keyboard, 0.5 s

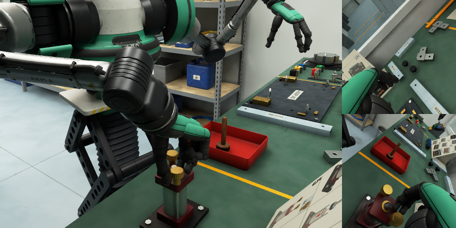R 3 295 425, 0 100 0, 64 0 77, 31, tips 15 24 125, 24 70 125, 6 70 125, -10 40 66, -22 39 60. L 363 177 934, 1 100 0, -66 1 75, 96, tips 15 12 123, 21 -106 124, 4 -106 125, -12 -107 122, -28 -104 102. Base. Camera 435, -1 40 92, 100 2 0

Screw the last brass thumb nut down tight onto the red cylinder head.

R> x13 thumb 0 8 0 index 0 -6 0 middle 0 -8 0
